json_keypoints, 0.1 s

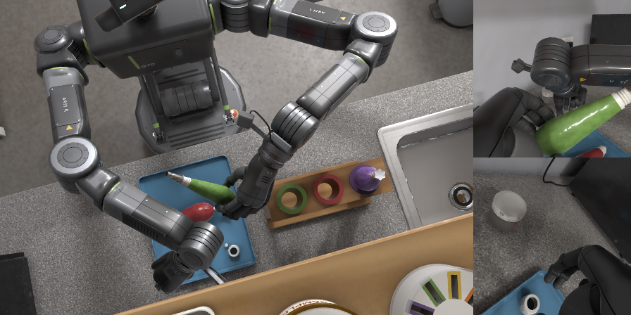R 644 -80 983, 0 1 -100, 42 -91 -1, 39, tips 15 20 124, 24 73 126, 7 74 126, -10 40 66, -22 40 59. L 500 70 1111, -3 -65 -76, -92 32 -24, 30, tips 9 -27 122, 21 -72 125, 4 -71 126, -12 -65 121, -28 -69 109. Base. Camera 563 91 1913, -17 4 -99, 26 97 -1
{"right": {"points": [645.0, -80.6, 1102.9, 632.0, -53.4, 983.1, 656.8, -106.5, 982.8], "thumb": [15.2, 20.0, 124.2], "index": [23.9, 73.4, 125.7], "middle": [6.7, 74.1, 125.6], "ring": [-9.8, 40.2, 65.6], "little": [-21.7, 39.6, 59.2]}, "left": {"points": [502.9, 147.5, 1202.5, 476.7, 77.8, 1105.2, 522.7, 61.9, 1117.0], "thumb": [8.7, -26.5, 122.5], "index": [20.9, -72.4, 124.9], "middle": [3.9, -70.9, 125.6], "ring": [-12.3, -65.2, 121.3], "little": [-27.7, -69.0, 108.9]}, "base": [0.0, 0.0, 0.000]}

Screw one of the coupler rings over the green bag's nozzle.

{"right": {"points": [644.4, -80.8, 1097.4, 631.6, -54.2, 977.4, 656.5, -107.1, 977.3], "thumb": [15.4, 20.1, 124.2], "index": [23.8, 73.4, 125.7], "ring": [-9.8, 40.2, 65.5], "little": [-21.5, 39.6, 59.3]}, "left": {"points": [502.3, 147.1, 1203.2, 482.9, 75.0, 1107.6, 515.2, 63.9, 1115.9], "thumb": [15.2, -60.3, 108.7], "index": [19.8, -51.5, 118.7], "middle": [4.6, -57.9, 121.0], "ring": [-12.6, -63.0, 120.0], "little": [-27.7, -68.9, 108.8]}}
